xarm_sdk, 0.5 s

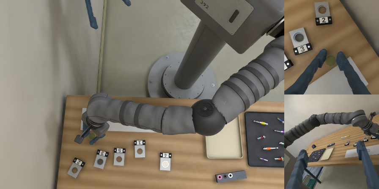R 361 -245 302, 28 96 -7, 87 -29 -39, 124. L 706 -29 35, 44 3 -90, 5 -100 -1, 26. Camera 599 152 1013, -17 -16 -97, -73 69 1
right.set_servo_cartesian([361.2, -245.3, 302.1, -99.9, -66.5, -7.3])
right.set_gripper_position(850)
left.set_servo_cartesian([706.1, -29.4, 34.8, -179.7, -26.3, 2.6])
left.set_gripper_position(176)

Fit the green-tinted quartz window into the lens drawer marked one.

right.set_servo_cartesian([361.0, -245.0, 302.2, -100.0, -66.6, -7.3])
left.set_servo_cartesian([644.0, 76.2, 49.9, -179.5, -34.3, 13.4])
left.set_gripper_position(159)
